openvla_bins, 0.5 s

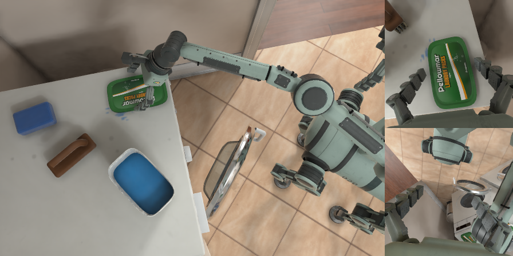R 425 -145 726, 0 26 97, -54 81 -22, 116. L -177 -115 915, -54 33 77, -21 -94 25, 116. Camera 1730, 0 -26 -97

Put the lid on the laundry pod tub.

128 128 128 128 128 128 255 128 132 139 128 128 129 255
